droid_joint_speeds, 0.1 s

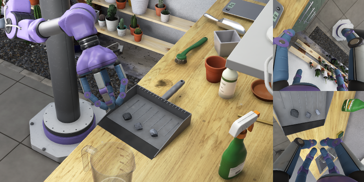R joints 40 30 79 48 -99 75, 783 -564 148, 59 -23 -78, 42 -74 53, 24, tips 0 -22 179, 21 0 179, 0 22 179, -21 0 179. L joints -6 133 121 -76 76 -87, 444 405 233, 0 0 -100, 0 -100 0, 195, tips 0 110 179, 110 0 179, 0 -110 179, -110 0 179. Camera 1350 -1296 970, -42 64 -64, 83 56 2

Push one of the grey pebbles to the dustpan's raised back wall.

[0.70, -0.32, -1.15, 0.16, -0.77, 0.14, 0.88, 0.000, 0.000, 0.000, 0.000, 0.000, 0.000, 0.000, 0.000, 0.000, 0.000, 0.000, 0.000, -0.01, 0.01, -0.01, 0.02, -0.01, -0.01, 0.00, 0.000, 0.000, 0.000, 0.000, 0.000, 0.000, 0.000, 0.000, 0.000, 0.000, 0.000, 0.000]
